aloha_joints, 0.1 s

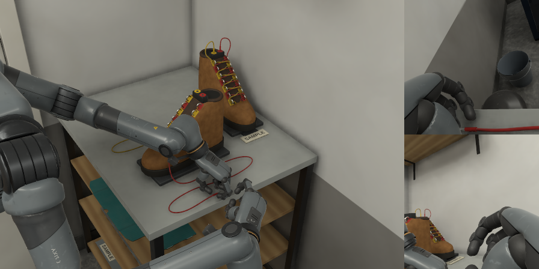R joints -7 21 25 103 104 -65 -31, 519 -305 125, 29 83 -47, 81 4 58, 3, tips 18 33 107, 25 60 109, 6 44 75, -13 40 67. L joints 52 9 -64 71 45 -49 10, 571 -167 1, -1 0 -100, -52 85 0, 6, tips 17 -30 108, 25 -62 109, 6 -44 75, -13 -40 67. Torso joints 662. Base. Camera -100 -944 951, 51 64 -58, 78 -62 0
[0.901, 0.160, -1.123, 1.244, 0.785, -0.860, 0.166, 0.06, 0.017, -0.030, 0.108, 0.025, -0.062, 0.109, 0.006, -0.044, 0.075, -0.013, -0.040, 0.067, -0.116, 0.374, 0.433, 1.806, 1.816, -1.132, -0.534, 0.03, 0.018, 0.033, 0.107, 0.025, 0.060, 0.109, 0.006, 0.044, 0.075, -0.013, 0.040, 0.067, 0.662, 0.000, 0.000, 0.000]

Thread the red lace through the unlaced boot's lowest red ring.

[0.901, 0.159, -1.124, 1.241, 0.786, -0.858, 0.165, 0.06, 0.017, -0.031, 0.107, 0.025, -0.062, 0.109, 0.006, -0.044, 0.075, -0.013, -0.040, 0.067, -0.116, 0.374, 0.433, 1.806, 1.816, -1.132, -0.534, 0.03, 0.018, 0.033, 0.107, 0.025, 0.061, 0.109, 0.006, 0.044, 0.075, -0.013, 0.040, 0.067, 0.662, 0.000, 0.000, 0.000]
